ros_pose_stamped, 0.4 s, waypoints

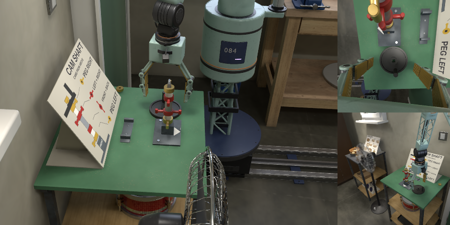R 594 -308 72, 1 0 -100, -18 -98 0, 148. Camera 1955 -280 979, -81 -1 -59, -3 100 3
pose: {position: {x: 0.5941, y: -0.3081, z: 0.0717}, orientation: {x: 0.996, y: -0.092, z: 0.003, w: 0.000}}
gripper: {position: 0.1484}

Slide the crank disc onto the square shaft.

pose: {position: {x: 0.5939, y: -0.3069, z: 0.0174}, orientation: {x: 0.996, y: -0.092, z: 0.003, w: 0.000}}
